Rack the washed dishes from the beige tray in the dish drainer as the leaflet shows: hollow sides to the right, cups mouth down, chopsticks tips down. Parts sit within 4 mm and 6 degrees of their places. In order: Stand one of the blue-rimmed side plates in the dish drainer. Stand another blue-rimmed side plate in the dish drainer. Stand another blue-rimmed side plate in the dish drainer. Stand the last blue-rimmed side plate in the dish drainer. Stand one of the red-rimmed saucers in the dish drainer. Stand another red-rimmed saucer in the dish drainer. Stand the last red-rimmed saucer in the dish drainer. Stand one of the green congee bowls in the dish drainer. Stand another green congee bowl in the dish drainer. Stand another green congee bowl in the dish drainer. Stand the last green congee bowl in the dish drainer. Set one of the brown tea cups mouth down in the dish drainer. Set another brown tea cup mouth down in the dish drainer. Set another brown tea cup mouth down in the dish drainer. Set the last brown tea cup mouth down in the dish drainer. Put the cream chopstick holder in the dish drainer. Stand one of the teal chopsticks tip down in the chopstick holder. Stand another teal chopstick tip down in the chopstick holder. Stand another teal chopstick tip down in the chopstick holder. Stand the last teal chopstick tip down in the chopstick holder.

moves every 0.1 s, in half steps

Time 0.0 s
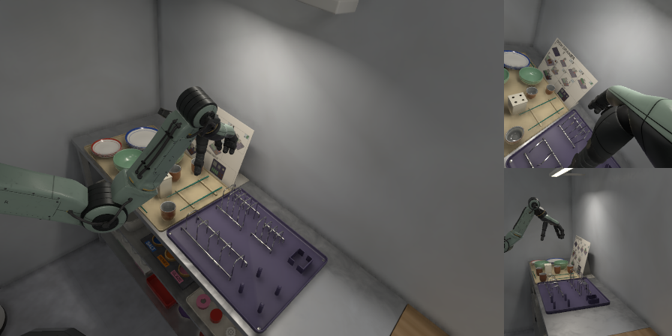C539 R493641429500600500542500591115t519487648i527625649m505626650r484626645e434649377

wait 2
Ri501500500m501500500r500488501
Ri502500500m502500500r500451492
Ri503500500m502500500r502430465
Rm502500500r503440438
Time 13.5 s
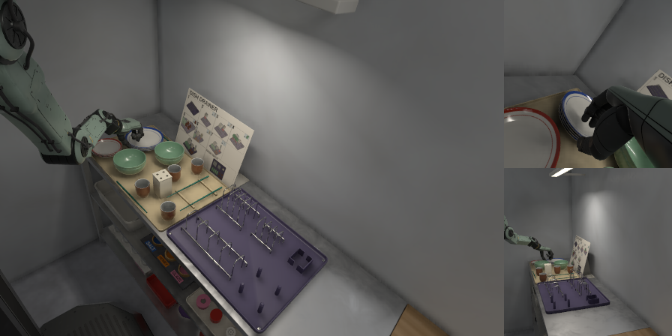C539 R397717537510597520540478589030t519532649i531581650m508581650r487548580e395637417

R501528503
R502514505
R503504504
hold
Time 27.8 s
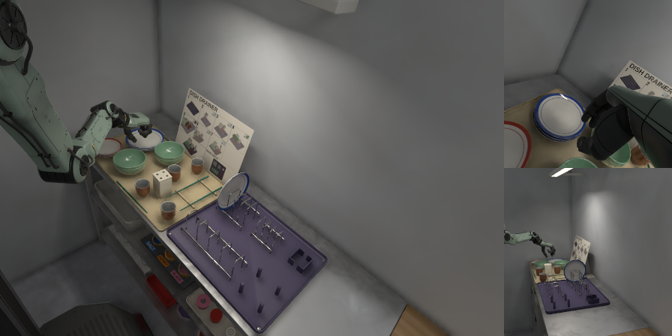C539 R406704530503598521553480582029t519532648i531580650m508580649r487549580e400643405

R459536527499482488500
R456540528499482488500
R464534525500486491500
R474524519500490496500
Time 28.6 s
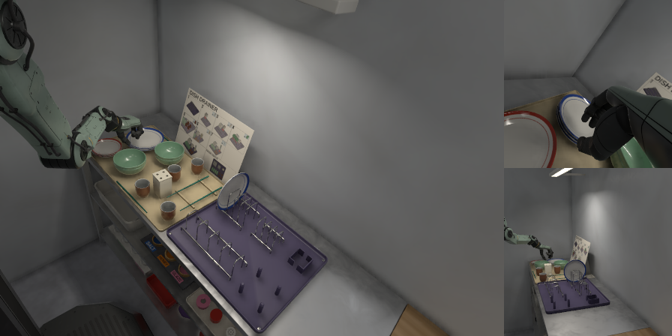C539 R397712536509597520539478589029t519532648i531580650m508580649r487549580e396639414

hold
R501518503
R503536504
R505540504
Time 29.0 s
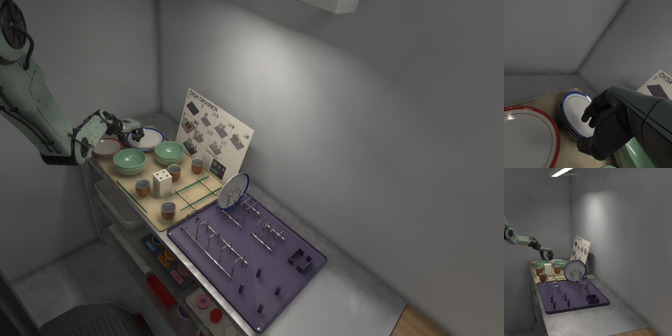C539 R397718537509597520539478589029t519532648i531580650m508580649r487549580e396638416

R504536506
R504528506
R504514506
hold
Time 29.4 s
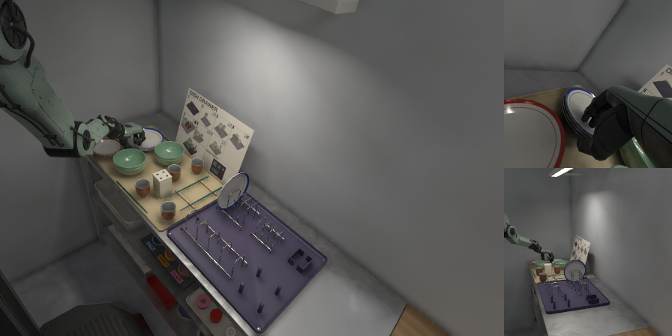C539 R398723538509597520539478589029t519532648i531580650m508580649r487549580e395635421

hold
R500500500t500501500i500499500m500499500
Rt500504500i500496500m500496500
hold
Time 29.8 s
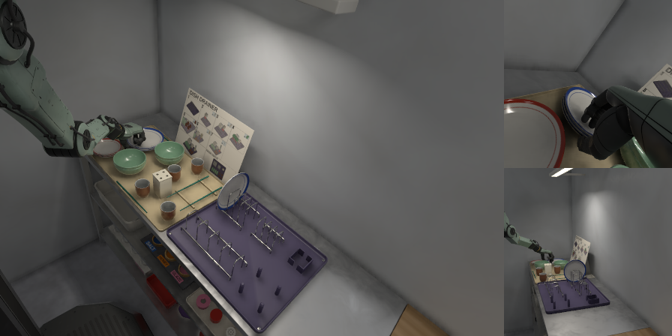C539 R398723538509597520539478589025t519534648i531578650m508578649r487549580e395635422

Rt500504500i500496500m500496500
Rt500503500i500496500m500496500
Rt500503500i500496500m500496500
Rt500498500i500496500m500501500
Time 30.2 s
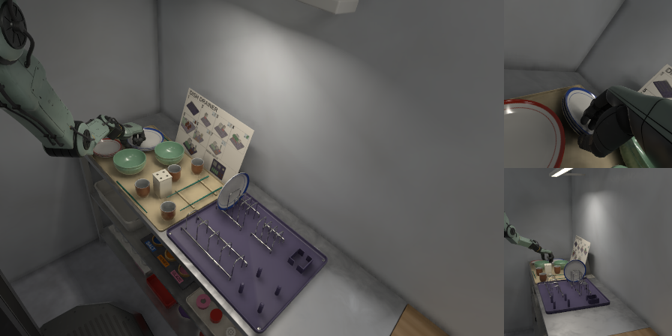C539 R398723538509597521539477589018t519537649i531573650m508574650r487549580e395635422

Rt500498500i500496500
Ri500496500
Rt500503500i499500500m500498500
Rt501507499i499499499m500496499r500500498
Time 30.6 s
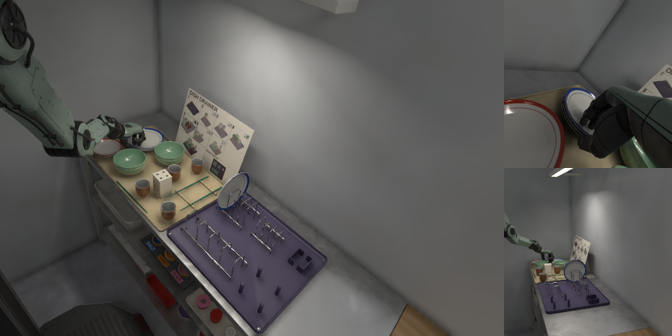C539 R398723538509597521539477589018t519536649i531572650m508575650r487549580e395635422

Ri499499499r500500497
Rt500506499i500497499m500497499r500500496
hold
Rr500500498
Rt500505499m500498500
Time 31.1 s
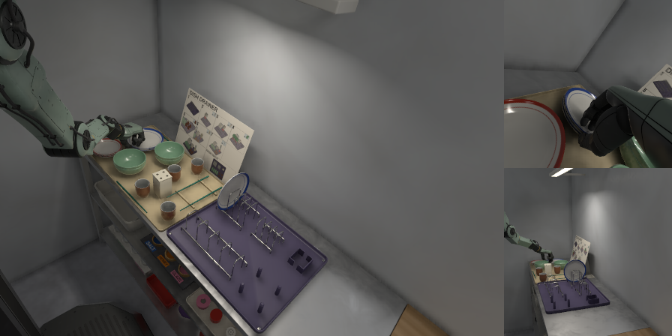C539 R398723538509597520539478589013t520539648i531570649m508572649r487549575e395635421

hold
Ri500498500
Rt500506499
Rm500498500
hold
Rm500498499r500501499
R502500501
R501498503t500509498i499497500m500496499
Rt500510497i499496499r500500499
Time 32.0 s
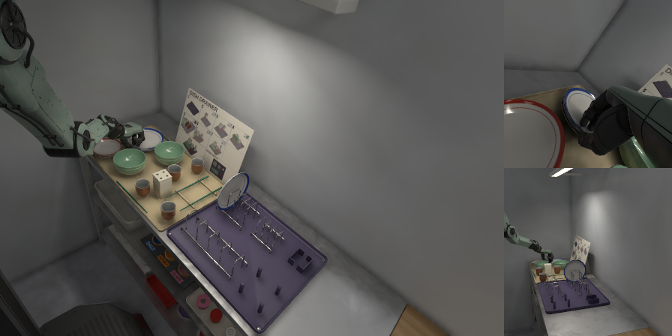C539 R398722538509597520539477589011t520539649i530569650m508571649r487550574e395635421

R501496503t500511497m500496499r500500498
R501496503t501512496i500496498m500495498
R501496503t501513496r500501498
R502496501t501514496i499496499
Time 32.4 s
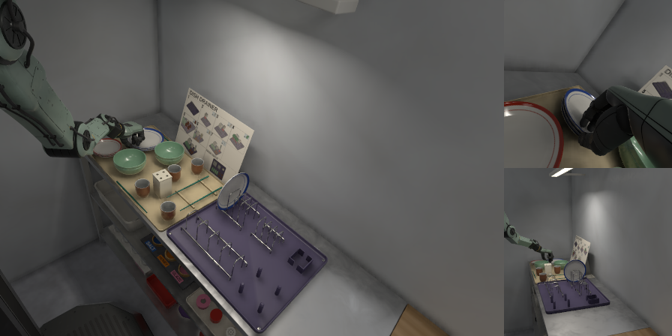C539 R398721538509597521539477589010t520540649i531567649m509570649r487550572e395635421

R502496501t501515495i499495499m499495498r500501498
R501496503
R501490503t501516495m499494498r500500498
R500478500t501517495i499494498
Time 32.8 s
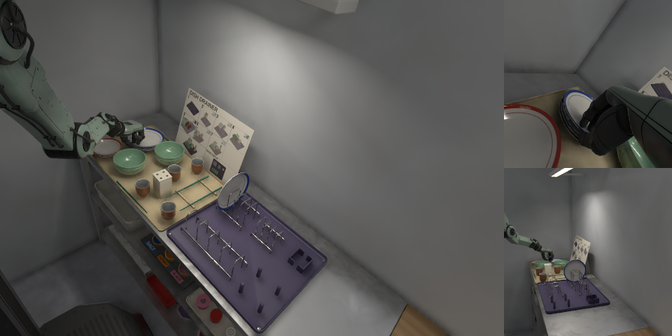C539 R398719539509597521539477589008t520541648i530567650m508569649r487551570e395635421

R499468497
R498456495m500493497r500501498
R498446495t501516495i499492497m500492497
R501438498496500503500
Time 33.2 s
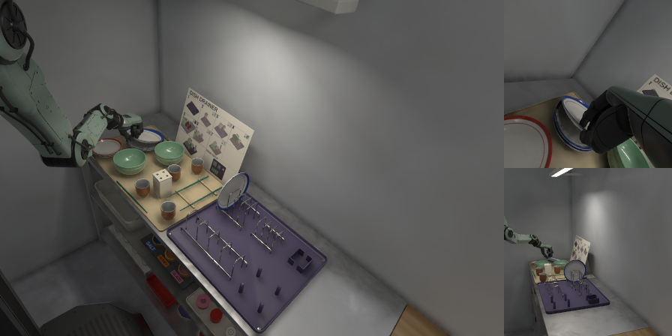C539 R398709538509597521539477589002t519545647i531567649m508567648r487552568e396638415

R503434508492500503500i498491497
R507430519487500505500
R512428527481500507500
R516430536475500511500
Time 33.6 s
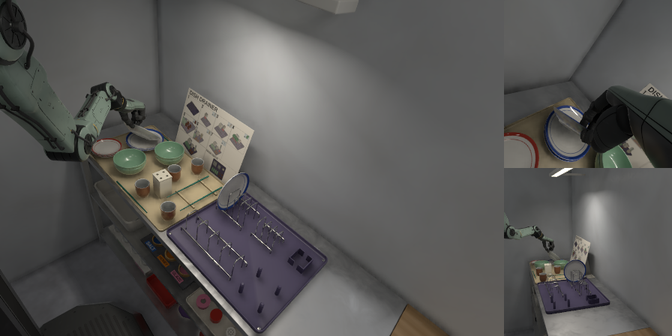C539 R399694542505599510540489591000t519547647i530565649m508567649r487552567e397636419

R517434539470500512500t502512496i499492497m499493497
R513436533469500514500
R511438523469500514500
R511438505471502515500
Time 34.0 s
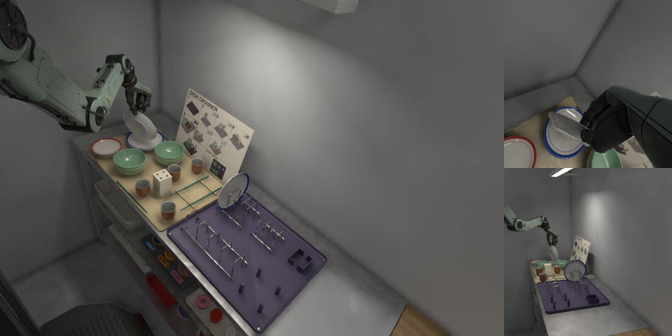C539 R402680547494599486540515590000t519548647i531565649m508567649r487552567e400624438

R516442485475508515500
R521458459487516514500
R527470437499522511500
R529478423505524509500
